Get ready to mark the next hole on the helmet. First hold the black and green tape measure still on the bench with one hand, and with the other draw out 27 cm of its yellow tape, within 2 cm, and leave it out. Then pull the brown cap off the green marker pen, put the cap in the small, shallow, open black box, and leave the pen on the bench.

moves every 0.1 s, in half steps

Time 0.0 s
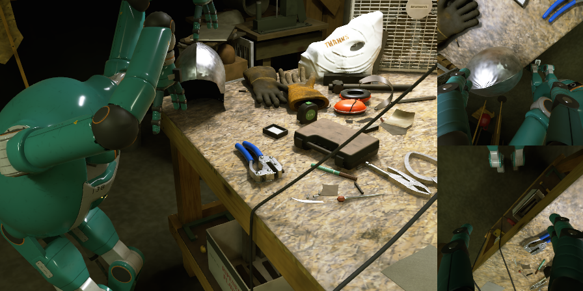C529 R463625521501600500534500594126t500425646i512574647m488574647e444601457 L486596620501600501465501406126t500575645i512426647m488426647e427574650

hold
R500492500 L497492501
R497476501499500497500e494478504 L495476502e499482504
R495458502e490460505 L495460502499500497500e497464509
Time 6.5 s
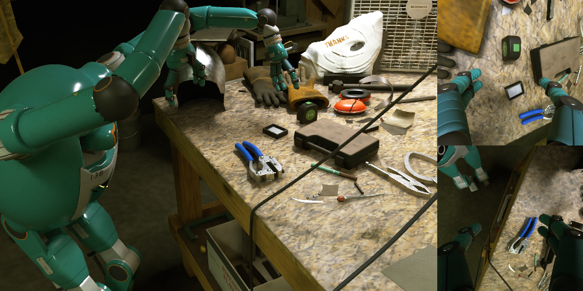C529 R475617548505596527565477573096t500442646i512554647m488554647e444590467 L555645614531591472533462414096t500559646i512446647m488446647e466595653

R549510604535542497500t500506500i500488500m500488500 L520512496517496493500t500494500i500511500m500511500
R550514600535542497500t500506499i500489496m500489496 L521512495519496494500t500494500i500511500m500511500
R550518594535542497500t500507500i500489492m500489492 L519512494518496496500t500493500i500504500m500504500
R548522587537542498500t500508500i500487485m500487485 L519512494517494493500t500492500i500504500m500504500
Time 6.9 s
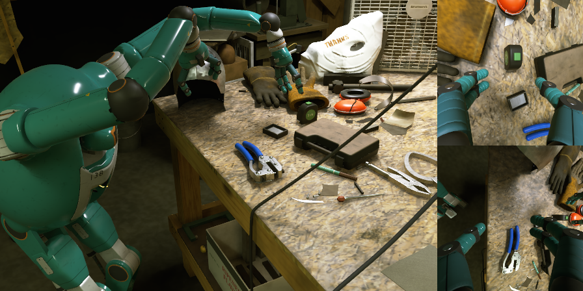C529 R485620569517587546582462542072t500449646i512539641m488539641e448594476 L560647613535592485534472410078t500551646i512456647m488456647e469594649

R546528580537542498500t500509497i500488488m500488488e511530517 L521512495517494493500t500491500i500503500m500503500
R547534573537542498500t500510493i500489492m500489492e510530514 L521510495517496493500t500499500
R550538564535542495500t500509489i500490497m500490497 L518510496517496493500t500489499i500512499m500512499
R548546557535542495500t500512487i500494499m500494499 L517512495517496495500t500498500i500501500m500501500
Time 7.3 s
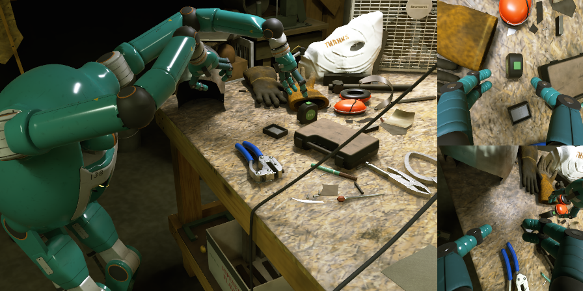C529 R495627584534573560589454505045t500463637i512525631m488525631e450601480 L564650612540592498536482408062t500542646i512463647m488463647e472593645

R546550550536542493500t500510491i500495500m500495500 L517510495515496494500t500498500
R546558544536542493500t500508495i500495500m500495500 L516510497515496494500t500501500
R547564535536542493500t500506498 L514508496515496494500
R547568529536542493500t500505500i500498500m500498500 L514506496512498496500
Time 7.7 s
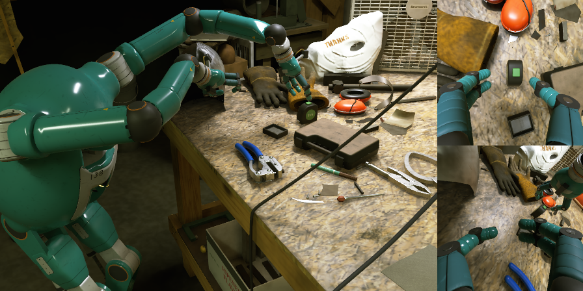C529 R505639593555555563583455467029t500473629i512520631m488520631e452611484 L567652612543590508538490408065t500542646i512459647m488459647e475593640

R546570526536540493500t500507500 L514508496512498496500
R547570525536540493500t500505499i500499499m500499499 L512508496512496496500
R543566521534538493500t500503500i500499500m500499500 L511506498510496495500
R538558519530534493500t500501499i500498499m500498499 L510506497510498497500
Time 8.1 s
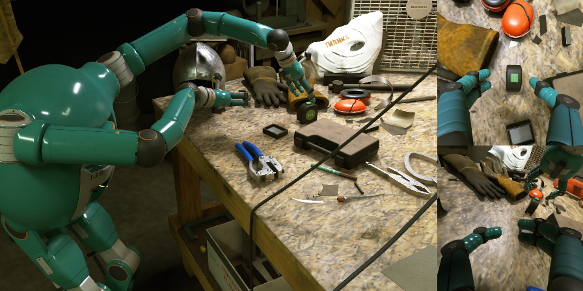C529 R515653598573538557568465436023t500479629i512519630m488519630e452634492 L570653611545588516540497408065t500542646i512459647m488459647e478593637

R531548515525528494500t500505498i500495498m500495498 L509506499507498498500
R525540513521524495500t500501501i500501501m500501501 L507504498507498498500
R514522507i500502501m500502501e487530525
Re497504508
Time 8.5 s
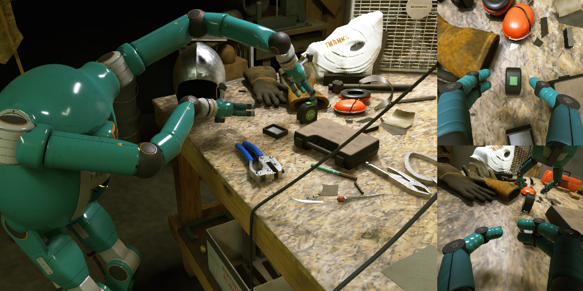C529 R520659601581529551558472424021t500480630i512519630m488519630e448647500 L571654611545587520541500409065t500542646i512459647m488459647e479593634

R501500498500502500500t500499500 L500500500
hold
hold
L504526495500502500500t500496500i500504500m500504500
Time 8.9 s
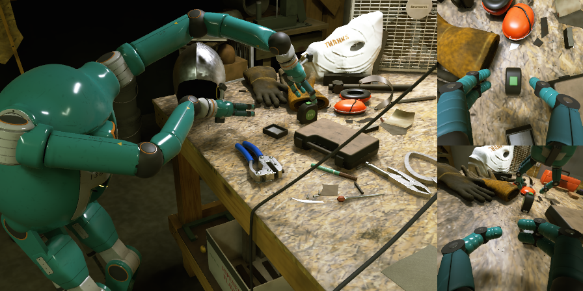C529 R520659601581529551558472423022t500480629i512519630m488519630e448647500 L571654611545587520541500409065t500542646i512459647m488459647e479593634

L506552489t500495500i500505500m500505500
R500502500 L509562493t500495500
L509554499501502498500t500495500i500505500m500505500
L508542503t500495500i500505500m500505500e507512492
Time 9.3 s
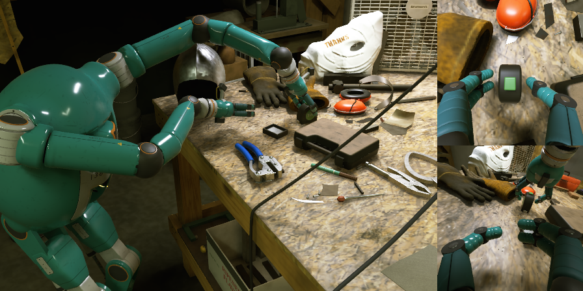C529 R520659601581530551558472423022t500480629i512519630m488519630e448647500 L573667610546587520539500408053t500536646i512465647m488465647e482598632

L504530501t500495500i500505500m500505500
L503514499t500494500i500506500m500506500
Lt500494500i500506500m500506500
L500500500t500494500i500506500m500506500
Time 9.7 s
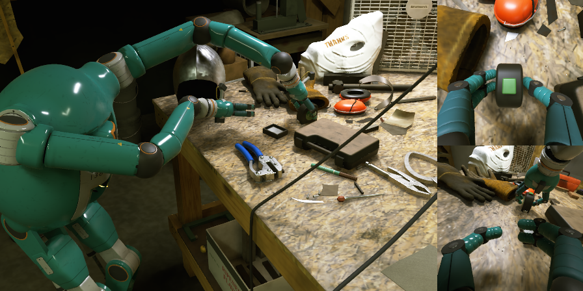C529 R520659601581530551558472423022t500480629i512519630m488519630e448647500 L574670610546587520539500408040t500529646i512472647m488472647e483599631

Lt500494500i500506500m500506500
Lt500494500i500506500m500506500
Lt500494500i500506500m500506500
Lt500498499i500502499m500502499
Lt500487495i500511497m500510497
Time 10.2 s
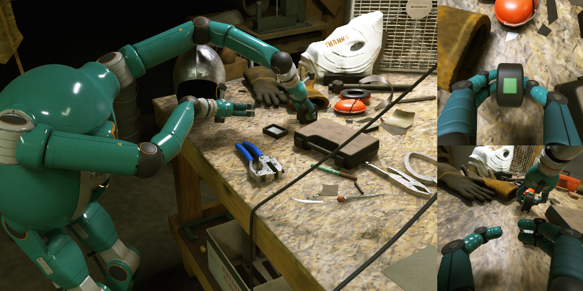C529 R520659601581530551558472423022t500480629i512519630m488519630e448647500 L573670610546587520539500408031t500524646i512476647m488476647e483599631

Lt500475489i500520493m500519493
Lt500467483i500526489m500526489
L496498501499498502500t500468484m500525490
L491496501499498504500i500526489m500526489
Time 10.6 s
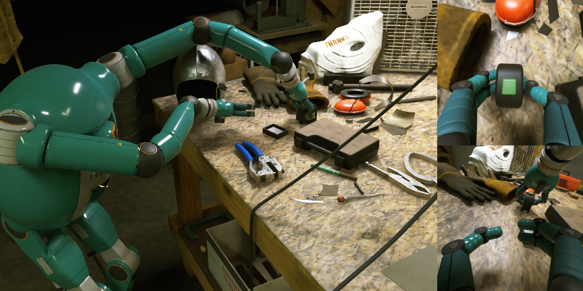C529 R520659601581530551558472423022t500480629i512519630m488519630e448647500 L573670610545587520540500408027t500522645i512477647m488478646e483599631

L480494502498498506500m500526490
L472494503495496509500
L463494504494496511500
L456494504494494513500
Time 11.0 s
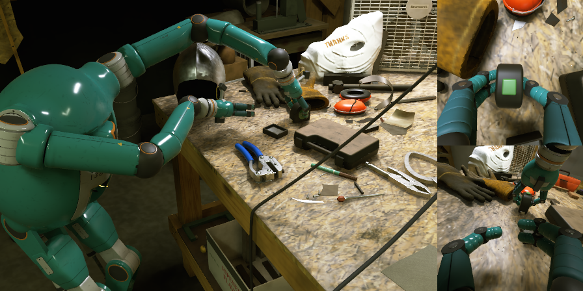C529 R520659601581529551558472423022t500480629i512519630m488519630e448647500 L566669611539590518542500409027t500522645i512477647m488478646e481597635

R506506502 L450494504493494514500
R513512505 L446494504492494516500
R516516508 L446496504492494518500
R516516508500502500500 L447498505492492516500
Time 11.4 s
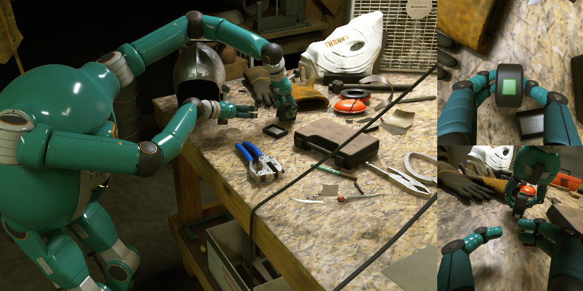C529 R522662602581530550558472423022t500480629i512519630m488519630e447647502 L555668611527595514547500412027t500522645i512477647m488478646e477596640

R517516506 L449498506492492516500
R517514506 L452498504493494514500
R515512505 L461500503494496513500
R513510505501502498500 L467502503494496511500
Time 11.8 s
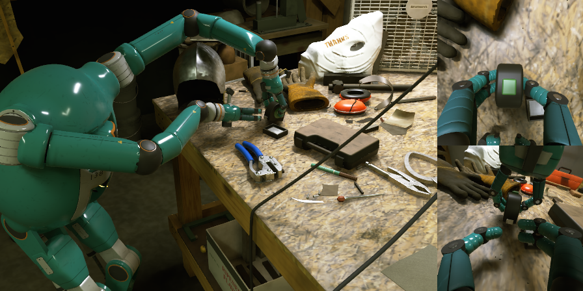C529 R526664603582529550557472423022t500480629i512519630m488519630e446648506 L545668612518598510550500414027t500522645i512477647m488478646e473595645

R511510504 L476502502497496508500
R509510505 L485502501498498506500
L494502500
hold
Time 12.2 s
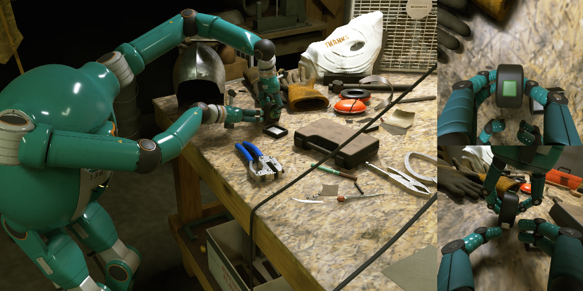C529 R527666604582529549556472422022t500480629i512519630m488519630e445649508 L542668612515598509551500414027t500522645i512477646m488478646e472595646

hold
R508504507501500498500
R520510522505502493500
R524514527505502491500
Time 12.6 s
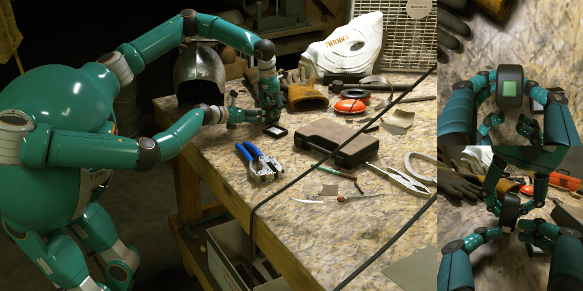C529 R530667607583525549555472421022t500480629i512519630m488519630e444649512 L542668612515598509551500414027t500522645i512477646m488478646e472595646

R522514522
R521508514
R516504510
R513504505
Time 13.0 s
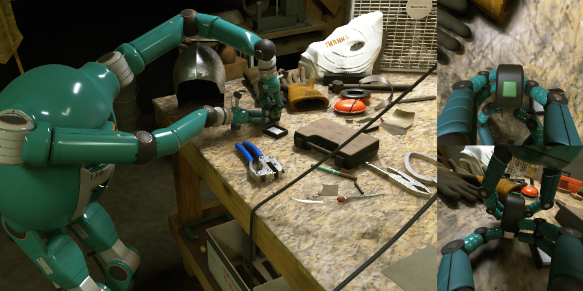C529 R533669610584524549555472421022t500480628i512519630m488519630e441648520 L543668613515598509551500414027t500522645i512477646m488478647e472595646

R508500501t500499502
Rm500501501
R503500497
Rt500499503i500501501
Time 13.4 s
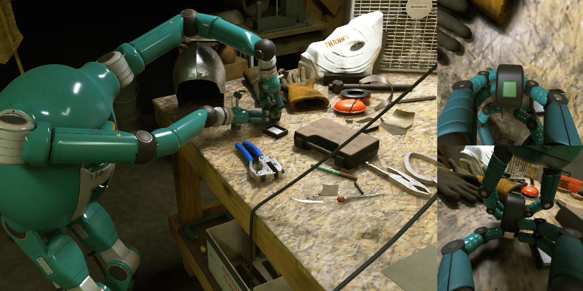C529 R533669610583524550555472421022t500480628i512519630m488519630e441648520 L543668613515598509551500414027t500522645i512477646m488478647e472595646

R504500499m500501502
hold
Rt500498503
Rt500503501i500495500m500495500
R503502499t500504501
Ri500495500m500495500
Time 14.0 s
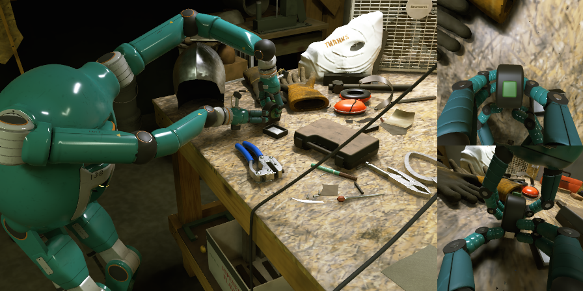C529 R533669610583524550555472421017t500482629i512516630m488516630e441648520 L543668613515598509551500414027t500522645i512477646m488478647e472595646

Rt500503501i500495500m500495500
Ri500495500m500495500
Rt500502501i500495500m500501500
Rt500503501i500495500
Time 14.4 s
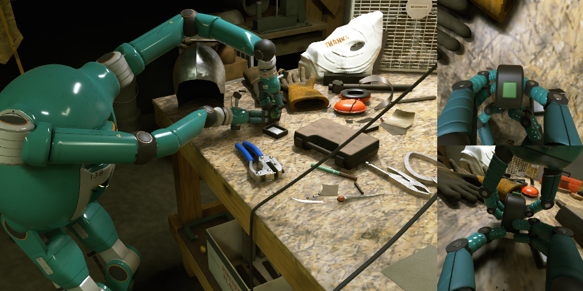C529 R533669610584524550555472421009t500486629i512511630m488512630e441648520 L543668613515598509551500414027t500522645i512477646m488478647e472595646

Rt500498501i500495500
R503502497i500495500
R500500494t500502499i500499499m500498499
R494498494
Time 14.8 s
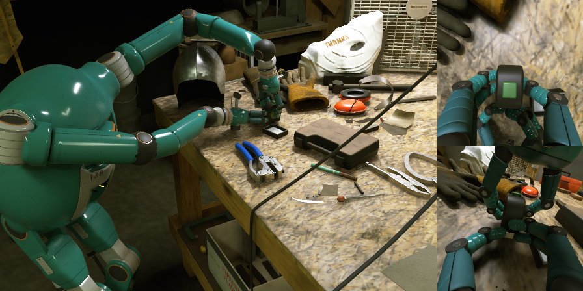C529 R533669610584524549555472421007t500485628i512506630m488514630e441649519 L542668613515598509551500414027t500522645i512477646m488478647e472595646

R488496492i500500499m500497499
R481492487t500503499
R469488481t500504498i500499500m500498500
R453484475i500498500m500498500
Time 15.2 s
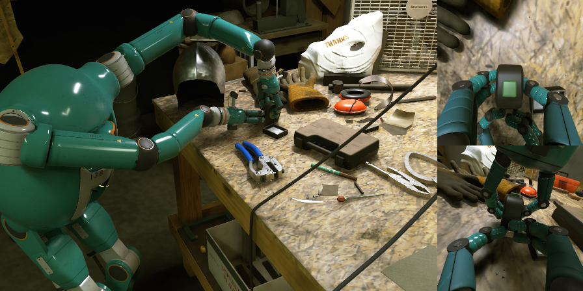C529 R529667607584524549554472421005t500486631i512506629m488512629e443651513 L542668612514599509551500414027t500522645i512477646m488478647e472595646

R440480466t500505497m500498500e510520429
R443480470m500498500e509512437
R466490482t500505497i500498500m500498500e504506463
Rm500498500e500504487
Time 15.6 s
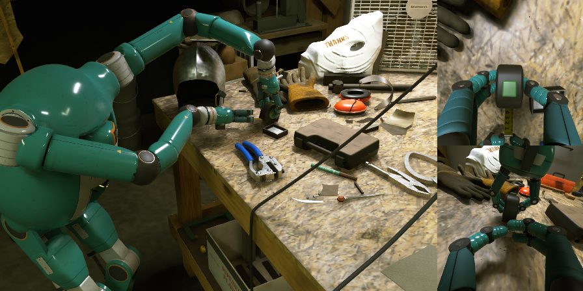C529 R520664602584524549554471421002t500487631i512504629m488510629e444654503 L542668612514599509551500414027t500522645i512477646m488478647e472595646

Rt500505496i500498500
R500500500t500505496m500498500 L500500500500500500500
Rt500505496
Ri500499500
